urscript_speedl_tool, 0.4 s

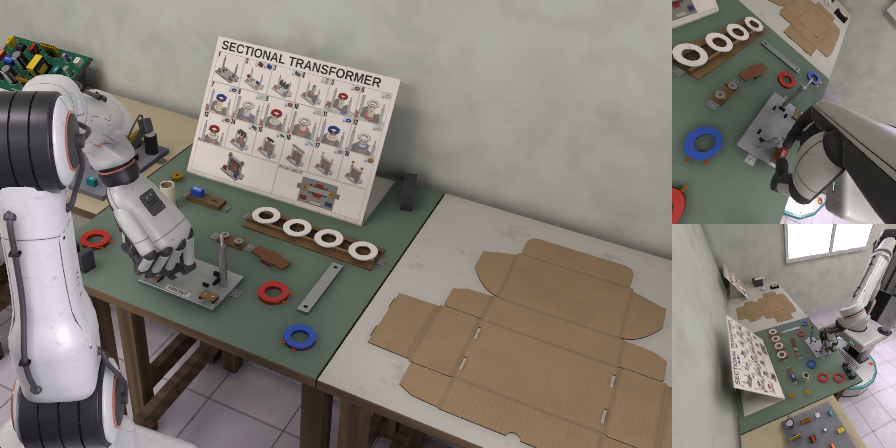R -280 864 1040, -24 96 12, 86 27 -42, 9, tips 24 45 155, 25 87 156, 9 64 89, -14 60 80, -31 59 72. Base. Camera 899, 3 58 81, 100 -5 0

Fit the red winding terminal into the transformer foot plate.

speedl(in_tool([0.001, 0.004, 0.024, -0.01, -0.01, 0.01]), a=5)
rq_move(255)
set_thumb([0.000, 0.000, 0.000])
set_index([0.000, 0.000, 0.000])
set_middle([0.000, 0.000, 0.000])
set_ring([-0.002, 0.004, -0.002])
set_little([0.000, 0.000, 0.000])
set_base([0.000, 0.000, 0.000])
